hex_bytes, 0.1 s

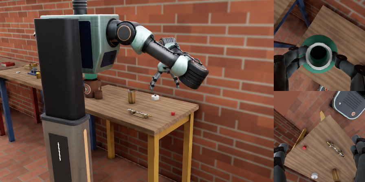R 147 369 1322, -3 99 14, -99 0 -15, 126, tips 0 -75 146, 12 74 147, -12 74 147. L -375 261 1952, 7 91 40, 98 0 -17, 43, tips 0 30 145, 12 -29 146, -12 -30 146. Base. Camera 623, 0 28 96, 100 1 0

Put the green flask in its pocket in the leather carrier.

8008008008008008000008008008008008008008008008007D97FA85C800800800C80800800800800800800800800800800800800
